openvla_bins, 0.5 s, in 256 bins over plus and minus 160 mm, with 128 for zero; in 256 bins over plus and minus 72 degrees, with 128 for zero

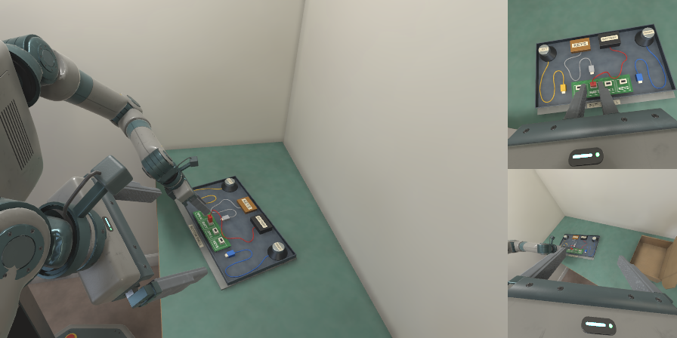R -118 94 504, 34 14 93, 55 77 -32, 128. L -170 129 1175, 40 55 73, 48 56 -68, 29. Base. Camera 929, 8 -79 -60

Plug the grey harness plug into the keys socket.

128 128 128 128 128 128 255 156 113 136 112 109 151 58 128 128 128
